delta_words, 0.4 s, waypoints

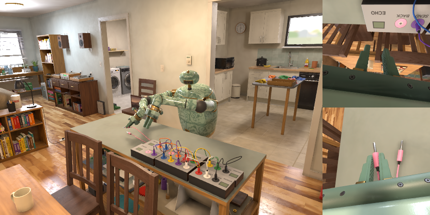R -301 666 1730, -70 69 18, 46 25 85, 12. L -120 551 1424, -44 84 -31, 55 -1 -83, 27. Base. Camera 758, -1 28 96, 100 3 0

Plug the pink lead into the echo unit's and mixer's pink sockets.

R right 24 up 108 near 25 tipnear 25 cw 2 tipright 3 close 12 L right 0 B500500500
